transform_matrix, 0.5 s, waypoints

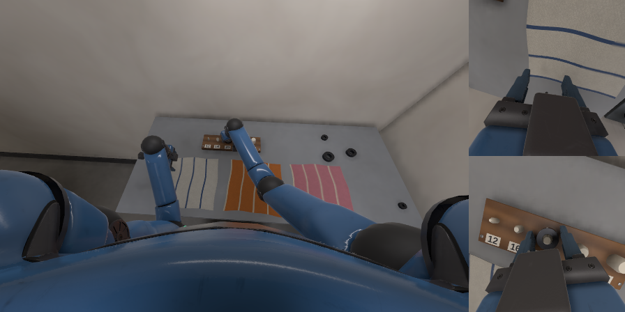R 640 73 841, 37 20 -91, 47 -88 0, 52. L 439 329 892, 20 6 -98, -98 1 -20, 66. Base. Camera 96 4 1586, 50 3 -87, 6 -100 0
right matrix: 0.801 0.470 0.372 0.640 0.427 -0.883 0.196 0.073 0.420 0.002 -0.907 0.841; gripper: 0.052
left matrix: 0.004 -0.980 0.200 0.439 -0.998 0.008 0.060 0.329 -0.060 -0.200 -0.978 0.892; gripper: 0.066
base: 0.000 0.000 0.000

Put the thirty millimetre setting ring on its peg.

right matrix: 0.810 0.451 0.376 0.637 0.409 -0.893 0.188 0.053 0.420 0.002 -0.907 0.885; gripper: 0.085
